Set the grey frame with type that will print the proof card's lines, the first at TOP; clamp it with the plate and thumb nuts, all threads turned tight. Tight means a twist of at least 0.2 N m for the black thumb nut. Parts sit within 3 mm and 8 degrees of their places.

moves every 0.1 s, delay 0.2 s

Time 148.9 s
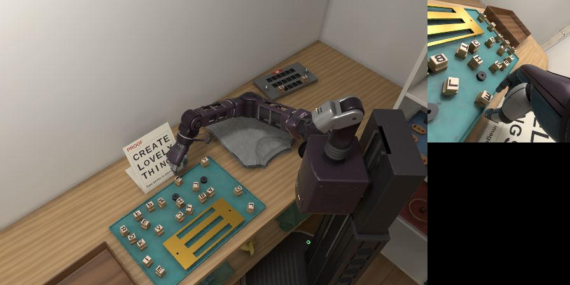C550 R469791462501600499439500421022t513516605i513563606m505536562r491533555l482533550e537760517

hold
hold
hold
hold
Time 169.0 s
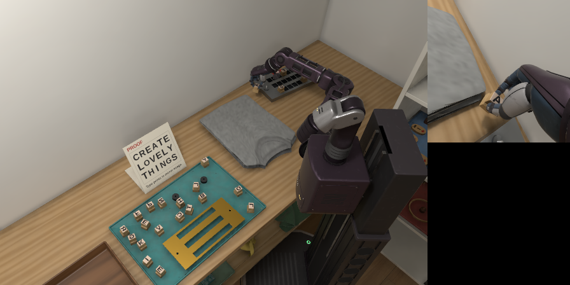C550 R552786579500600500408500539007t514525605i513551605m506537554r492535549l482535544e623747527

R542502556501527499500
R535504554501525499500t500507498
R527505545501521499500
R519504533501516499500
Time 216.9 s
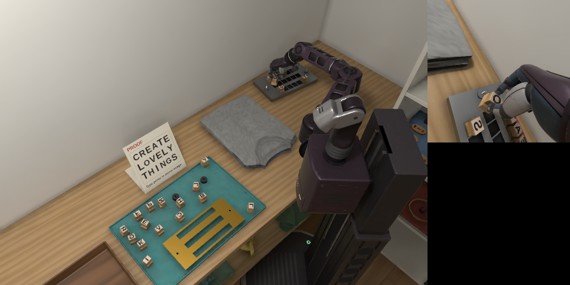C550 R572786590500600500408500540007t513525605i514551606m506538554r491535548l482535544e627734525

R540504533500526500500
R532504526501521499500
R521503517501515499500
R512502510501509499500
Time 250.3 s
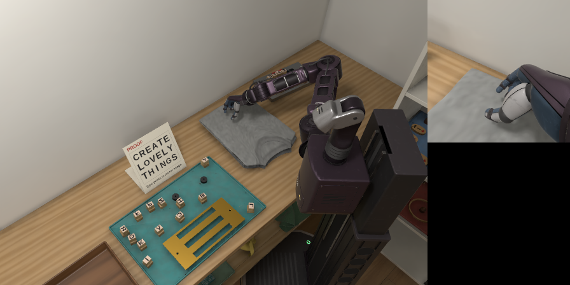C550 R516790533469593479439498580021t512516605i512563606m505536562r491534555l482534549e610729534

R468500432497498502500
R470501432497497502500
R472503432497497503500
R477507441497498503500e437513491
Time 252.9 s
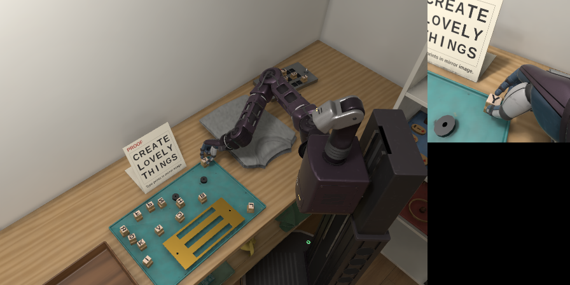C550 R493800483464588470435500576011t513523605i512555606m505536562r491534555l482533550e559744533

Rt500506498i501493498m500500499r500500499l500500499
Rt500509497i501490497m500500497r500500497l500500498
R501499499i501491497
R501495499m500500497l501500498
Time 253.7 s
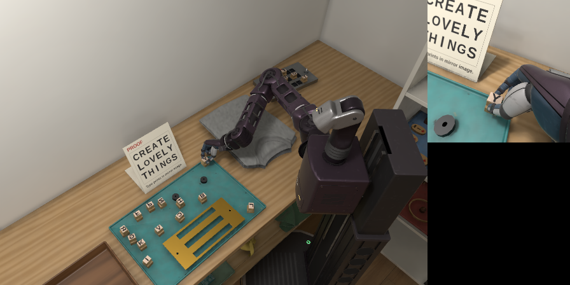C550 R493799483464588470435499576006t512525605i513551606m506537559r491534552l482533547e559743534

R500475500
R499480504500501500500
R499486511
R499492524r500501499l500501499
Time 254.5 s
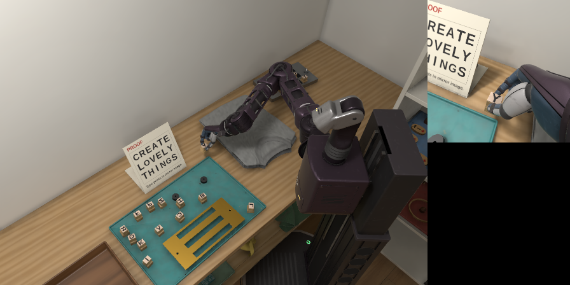C550 R493786492464588470436500577006t512525605i513551606m506537555r492535549l482534544e569738537

R516499570
R523499567500503500500e550493498
R531500564e550496495
R539500560500503501500e550495491
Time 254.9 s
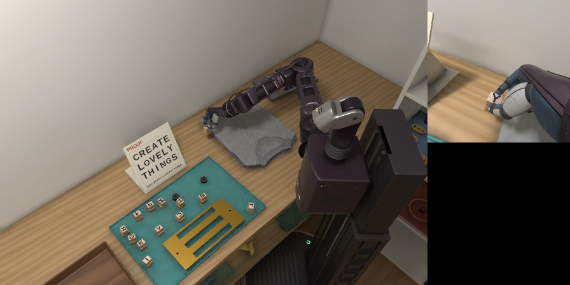C550 R496786518463588471438500579006t512525605i513551606m506537555r492535549l482534544e588734538

R545499556500503501500
R550500552501503500500
R552500550
R553500549500502499500
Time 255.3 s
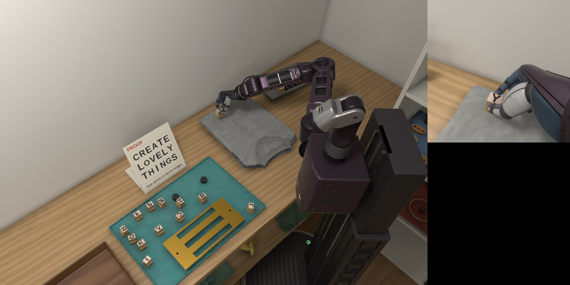C550 R510786541461588472441500581006t512525605i513551606m506537555r492535549l482534544e607732535

R554499549500503500500e525483486
R554499549501503500500e526500486
R555499548501502500500e528520486
R553499546500501500500
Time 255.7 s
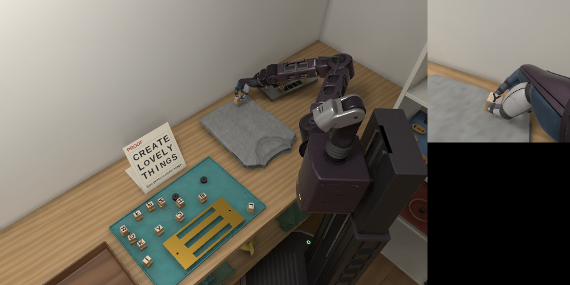C550 R531786561461588473443500582006t512525605i513551606m506537555r492535549l482534544e620724529

R553500545500501500500
R553502545500501499500
R552503544500502499500
R545504539
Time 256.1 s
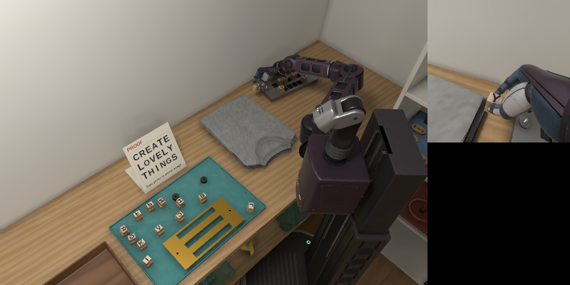C550 R553786580460588475446500584006t512525605i513551606m506537555r492535549l482534544e629733524

R536505532
R524505520501501499500
R515504511
R507502503
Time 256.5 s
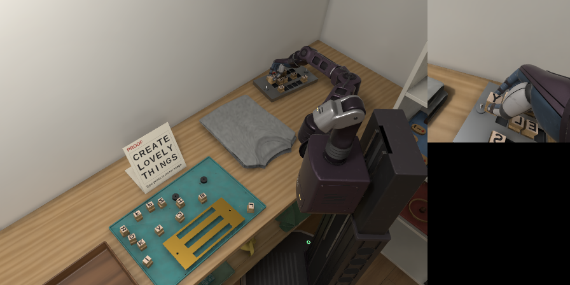C550 R571788595459588475447500585006t512525605i513551606m506537555r492535549l482534544e627742525

hold
hold
hold
Rt502509498r500501499l500501500
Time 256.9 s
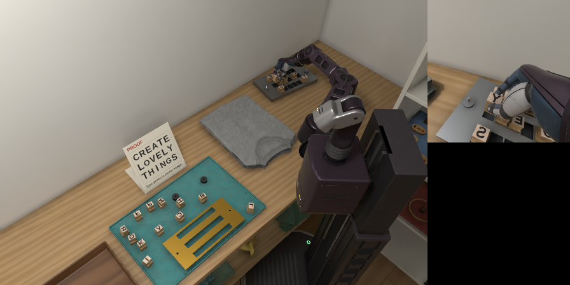C550 R576789598460588476448500586006t512525605i513551606m506537555r492535549l482534544e625744526

hold
R498499499
hold
hold
hold
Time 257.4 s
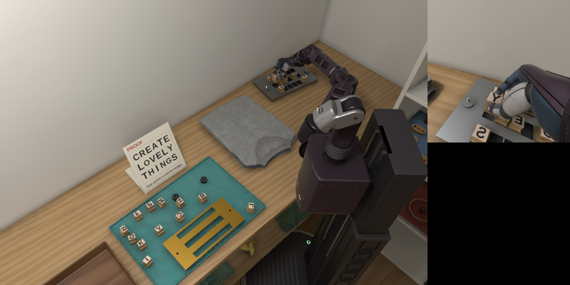C550 R576789598460588476448500586006t513525605i513551606m506537555r492536548l482535544e625743526

R499503499500499500500
R499507498501498500500
R499512498
R499515498
R499515499
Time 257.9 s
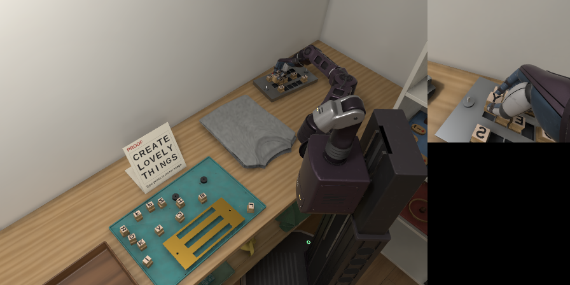C550 R576790598460588476447500585006t513525605i513551606m506537555r492536548l482535544e625744526

R499513499500499500500
R499510499
R499507498
R499504499
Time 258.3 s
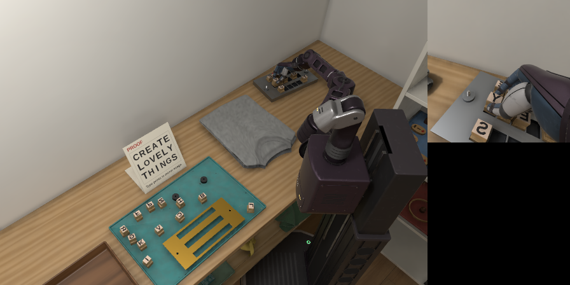C550 R576795598460588476447499585006t513525605i513551606m506537555r492536548l482535544e624748526

R499503499
hold
hold
hold
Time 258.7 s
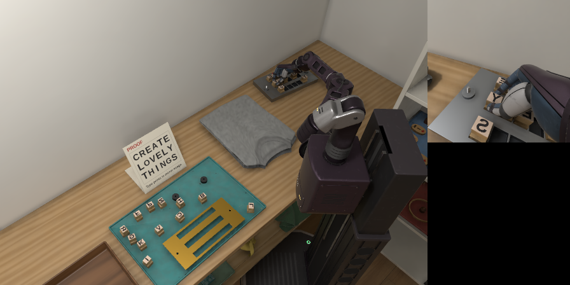C550 R575798598460588475446499584006t513525605i513551606m506537555r492536548l482535544e623749526

R499499498t500505499i501496499
R499497498t499500500i500499500
R499494498t500498500i500502500
R499490499t500496500i499504500
R500484499t501490499i500511499m500500502r500500501l500500501
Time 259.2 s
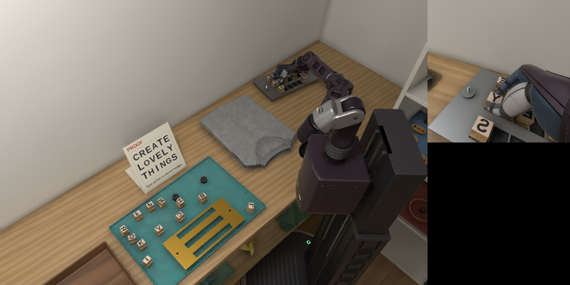C550 R575798598460588475446499584007t513525605i513552606m506537555r492536548l482535544e623749526

R499479498t500491499m500500504l500499503
R495479495500499500500t500495500r500498505
R489483491501496499500i500502500m500500505l501499504
R480491484501492498500r500500503l501499503
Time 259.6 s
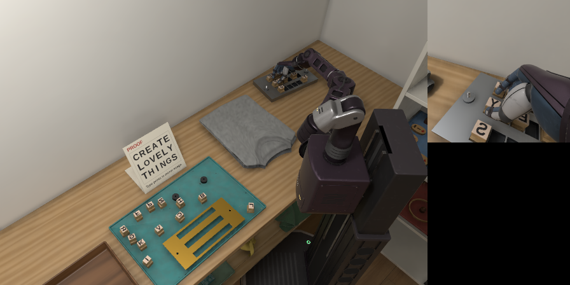C550 R576793598460588475446499584019t513517604i513561605m506537557r492536549l482535545e624746526

R472497476502488497500m500500503r500500503
R462500465503483497500r500500502l500500501
R454500456504479496500l500500501
R451500450505477496500r500500501
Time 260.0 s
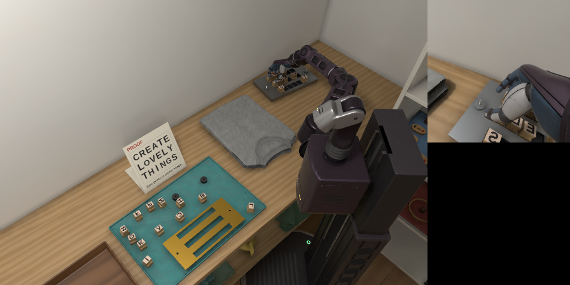C550 R569789593465590473439499579022t513515605i513563605m506537561r492534553l482533549e626743526

R451500448505476496500e492489506
R452500446505476496500e488490508
R454500446505476497500
R456499445506476498500
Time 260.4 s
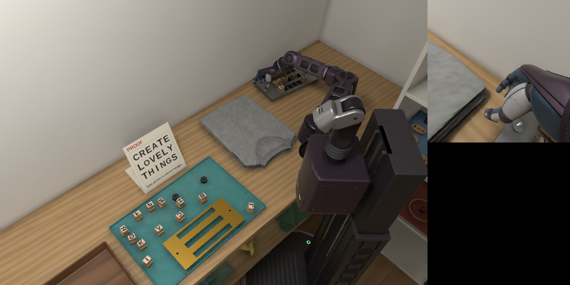C550 R552789575478593471419499558022t513516605i513563605m506537562r492534555l482533550e625740527

R458499444506476498500
R459499442506475498500
R460499440506475498500
R462499440507476500500
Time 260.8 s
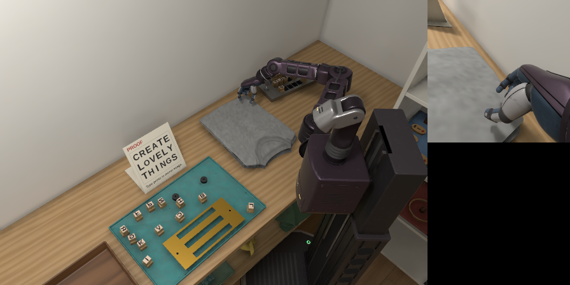C550 R535789555491596474404499530022t513516605i513563605m506537562r492534555l482533550e619737530

R464499440507476500500
R466500439506477501500e464500510
R465499438506477501500e458502510
R465499437506478501500
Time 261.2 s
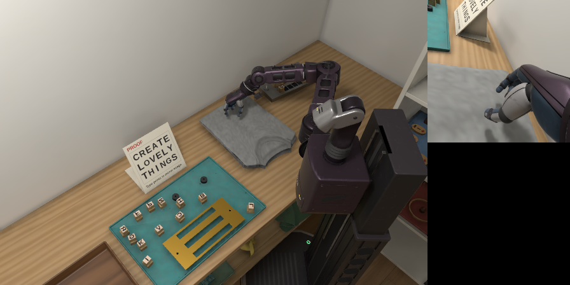C550 R520789533500598481400500497022t513516605i513563605m506537562r492534555l482533550e608735535

R466499437505479501500
R466500436505480502500
R467500437504482503500
R466499437504484503500
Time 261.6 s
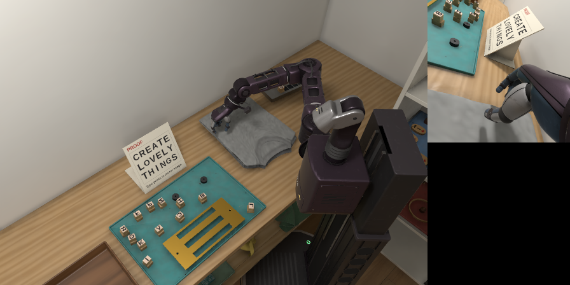C550 R507789509504599490405500468022t513516605i513563605m506537562r492534555l482533550e590735538

R466499437503486502500e436500489
R467499436503488502500e435498482
R468499436503490502500e437498477
R470500436502492502500e439500471
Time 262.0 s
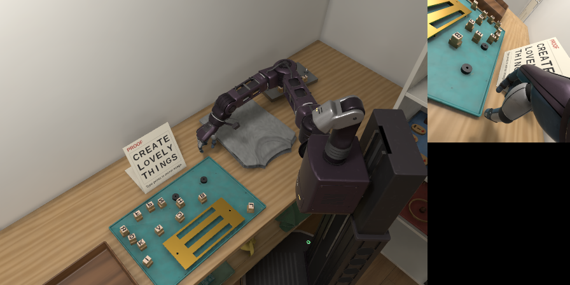C550 R493789486503600496415500447022t513516605i513563605m506537562r492534555l482533550e567736536

R471500436501493502500e442500466
R473503435501494502500
R475506435501496501500
R479510444500497501500
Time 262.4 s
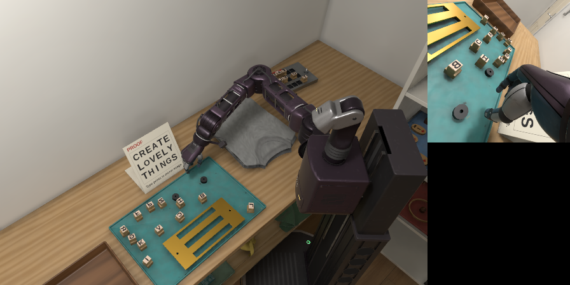C550 R481789461501600499422500437022t513516605i513563605m506537562r492534555l482533550e542735526

R484511456
R491510472
R495508483500500501500
R498504492
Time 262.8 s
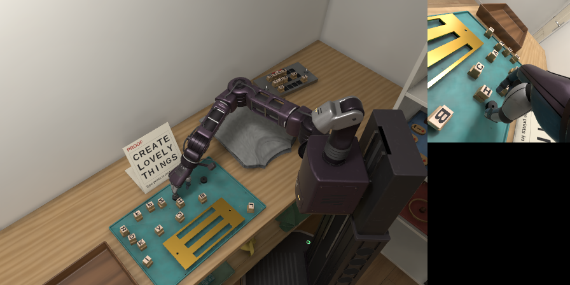C550 R472793439501600500425500433022t513516605i513563605m506537562r492534555l482533550e525738511

R500502496
hold
hold
hold
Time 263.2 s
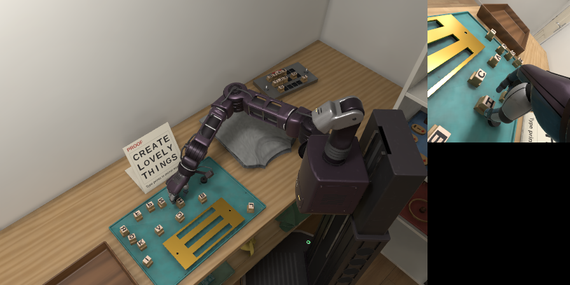C550 R470795435500600500425500433022t513516605i513563605m506537562r492534555l482533550e522739507

hold
hold
R502499500
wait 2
R501500499
hold
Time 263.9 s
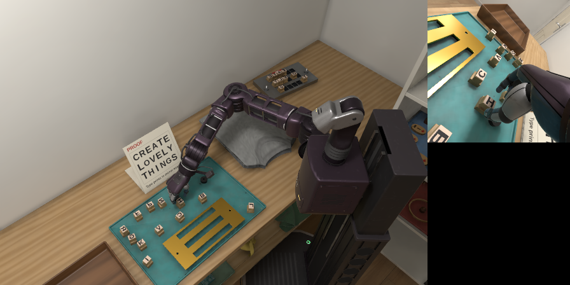C550 R471795435500600500425500433022t513516605i513563605m506537562r492534555l482533550e522739507

hold
R501506499t500506499i500496500
R501512499
R501514499t500506500i500496500
R501511499i500496500
R501506499t500503500i500496500
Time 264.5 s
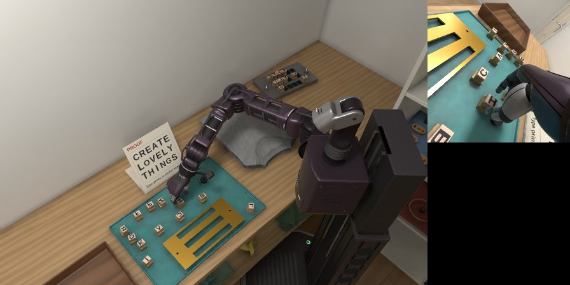C550 R471797435500600500425500433016t513519604i513560605m506537562r492534555l482533550e522741507

Rt500504500i500496500
Rt499504500i500496500
Rt499504500i500496500
Rt499504500i500495500
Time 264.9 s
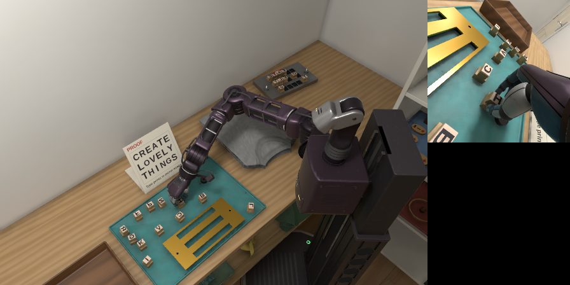C550 R471800435500600500425500433010t513523604i513556605m506537562r492534555l482533550e522743507

Rt500502499i500498499
R501495499t501507498i501494498m500500499r500500499l500500499
R501490499t501508498i501493498m500500497r500500497l500500498
R500482499t501508498l501500498e499488500
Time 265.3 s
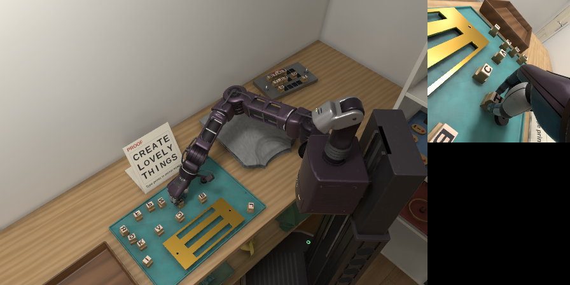C550 R471800435500600500425500433007t512526605i513553606m506537562r492534555l482533550e522743507

R500477499i501493498m500500497l501500498e500483502
R501475499m500500497r500500498l501500498
R502476499r500500498
R501484499
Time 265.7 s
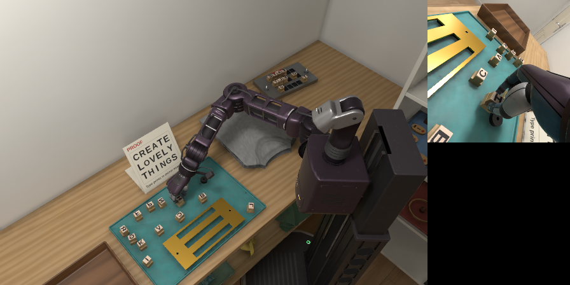C550 R471795435500600500425500434006t513527604i513553605m506537559r492534553l482533548e522739507

Rm500500497r500500498l500500498
hold
hold
R502495505
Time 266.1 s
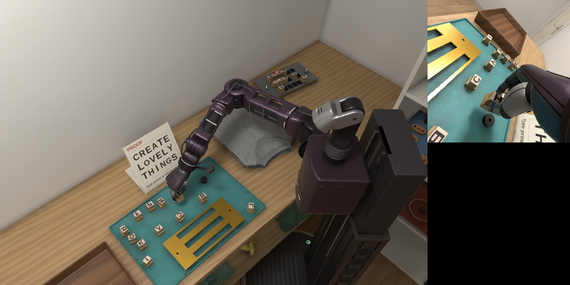C550 R471788435500600500425500434006t513527604i513553605m506537556r492534551l483533546e523735508

R504492512r499501499l500501499
R507492524500501500500
R512496536
R517499551500502500500
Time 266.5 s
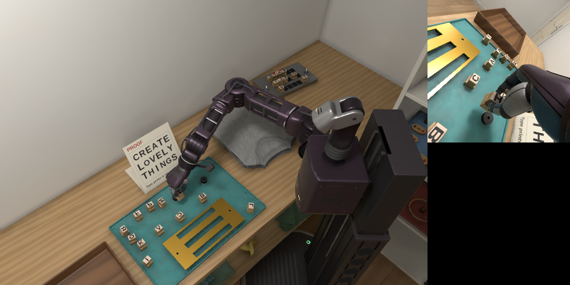C550 R471787437500600500425500434006t513527604i513553605m506537554r492534549l482533544e524735509

R522499562500503500500
R526499567500505500500
R528499568501506499500
R530500567501507499500
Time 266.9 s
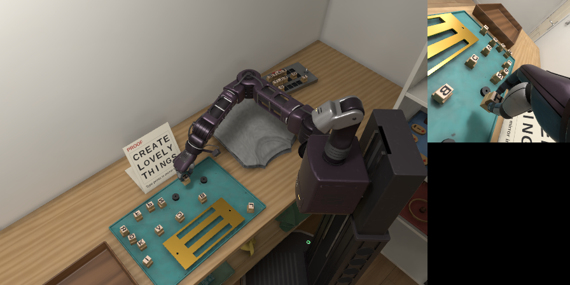C550 R477786455499600500424499435006t513527604i513553605m506537554r491535549l482534544e537735522

R531500565501508499500
R534500565500510500500
R535500565500512500500
R536500564500513499500
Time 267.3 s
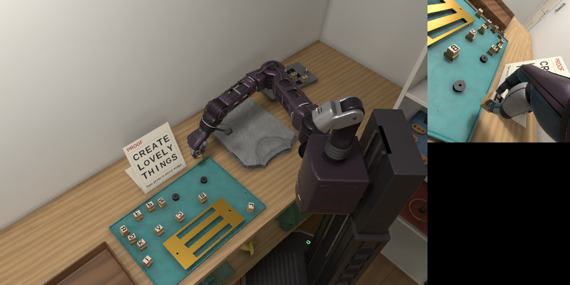C550 R488786481500600500418500443006t513527604i513553605m506537554r491535549l482534544e560735535

R537500563500515499500
R538499562500517499500
R539500561501518500500
R540500560501519499500
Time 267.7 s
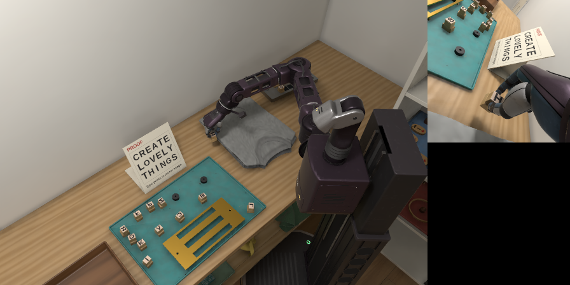C550 R503786506500600500409500458006t513527604i513553605m506537554r491535549l482534544e586735538

R541500560501520499500
R542499559500520500500
R543500558500521500500
R545500557500522500500
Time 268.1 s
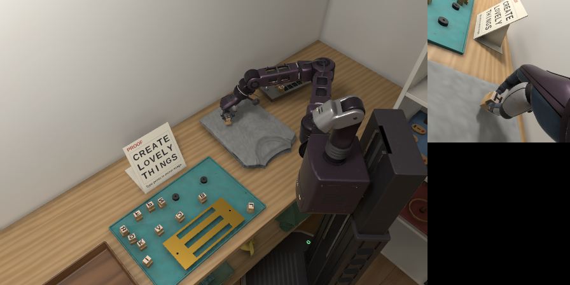C550 R516786527500600500402500478006t513527604i513553605m506537554r491535549l482534544e607733535

R546500555501523499500
R547500554501523499500
R548500552500522499500
R551500551500522500500
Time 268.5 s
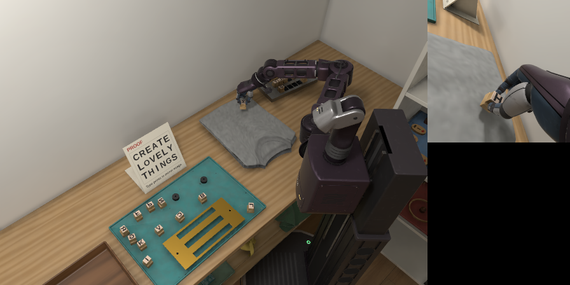C550 R536786552500600500401500511006t513527604i513553605m506537554r491535549l482534544e621731529

R552500549501523500500
R555500547501523499500
R555500544500523499500
R557500542500522499500
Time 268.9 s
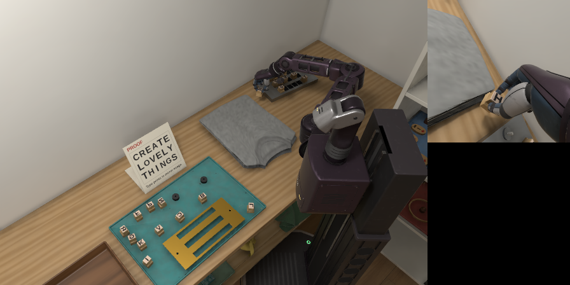C550 R556786572499600500408500540006t513527604i513553605m506537554r491535549l482534544e629730524

R558500540501522500500
R561501538501522499500
R560502535501522499500
R552504528501519499500
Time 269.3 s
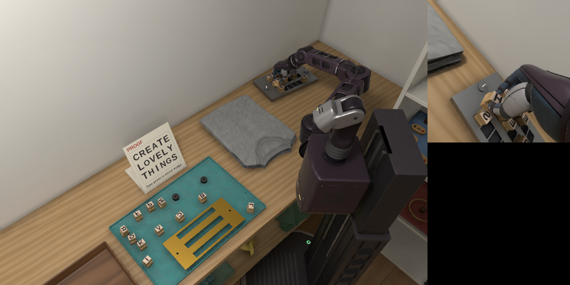C550 R579786589500600499424500565006t513527604i513553605m506537554r491535549l482534544e634731521

R542505522501515500500
R529505514500510499500
R518503508500506499500
R507501503500503499500
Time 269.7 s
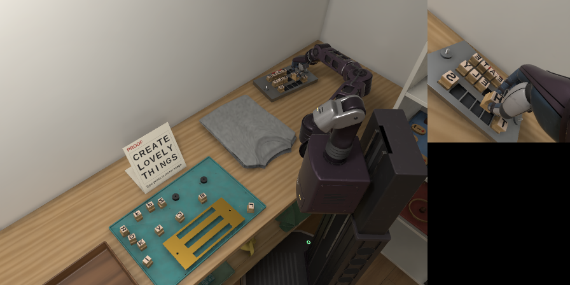C550 R600788601500600500443500582006t513527604i513553605m506537554r491535549l482534544e635733520

hold
hold
hold
hold
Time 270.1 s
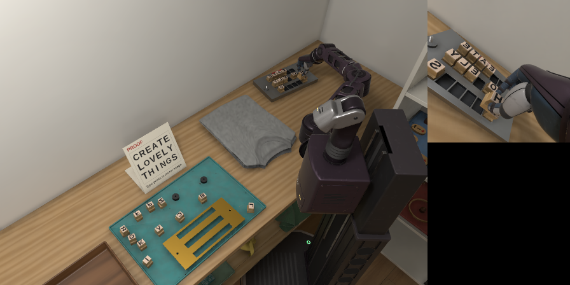C550 R605789603500600499448501585006t513527604i513553605m506537554r491535549l482534544e634734520

hold
R497499498
hold
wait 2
R499502498502500500500
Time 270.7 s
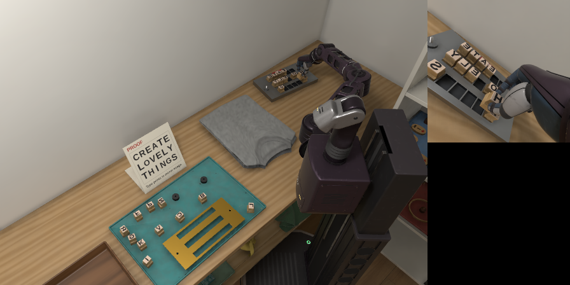C550 R605789603500600500448501585006t513527604i513553605m506537554r491535549l482534544e634734520

R499506497503501499500
R499512497
R499516497
R499516498
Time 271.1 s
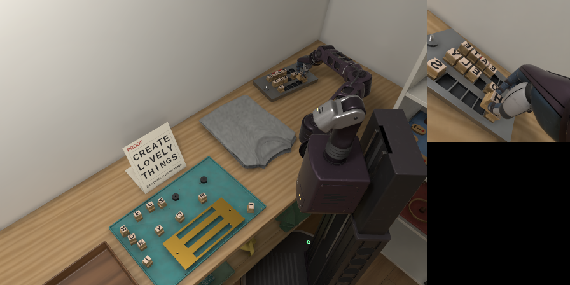C550 R605790603501600502448499586006t513527604i513553605m506537554r491535549l482534544e635734520

R499513499
R499509499
R498507499
R499505498
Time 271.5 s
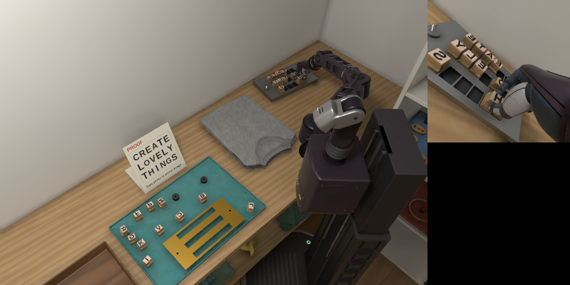C550 R605796603501600502449499586006t513527604i513553605m506537554r491535549l482534544e635737520

R499503498
hold
R499500499
hold
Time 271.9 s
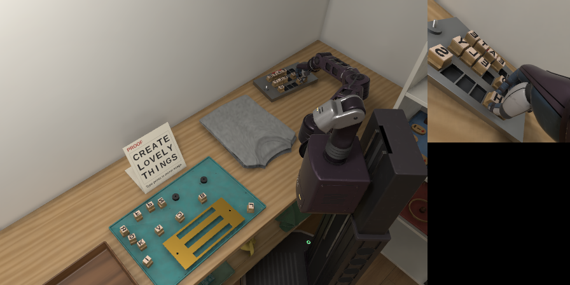C550 R605798602501600502449499586006t513527604i513553605m506537554r491535549l482534544e635738520

hold
R499499499
Rt501504499i501496499
R499498499t500501500i500499500
R499496499t500498500i500502500
R499492499t500496500i500504500
R499487499t500490500i500509500m500500502r500500502l500500501
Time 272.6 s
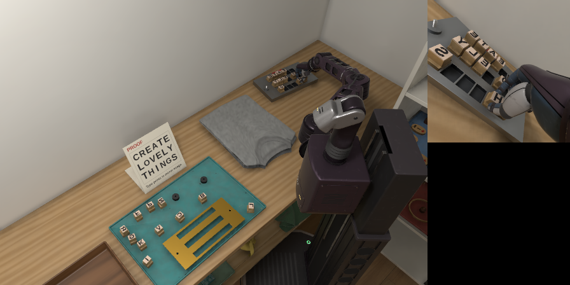C550 R605798602501600502449499586006t513527604i513553605m506537554r491535549l482534544e634738520

R499481498m500500505l500498502
R496478497501499500500i500505500r500499505l500499504
R492480496501498500500m499500505
R483484492501495500500r500500504l501500503
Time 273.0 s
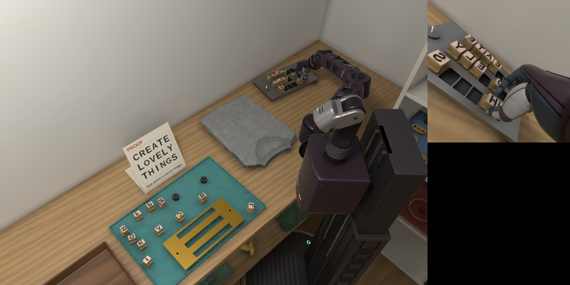C550 R604794602501600502449499586018t513518605i513561605m506537556r491534550l482534545e635736519

R472489487500491500500m500500503r500500502
R459491480500486501500
R447491474501482501500m500500501r500500501l500500501
R440490469501480502500l500500501
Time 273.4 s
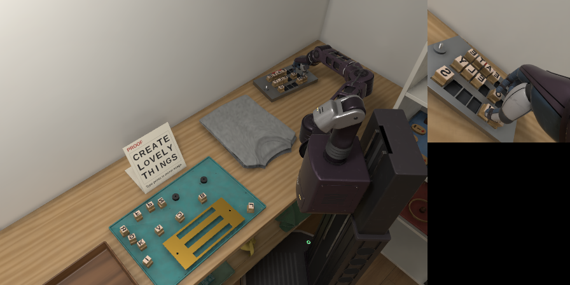C550 R599788600501600503443498582021t513516605i513563605m505537561r491534555l482533549e636732519

R437489465501478502500
R439488462501478502500
R441487461501478502500
R442487459500478502500
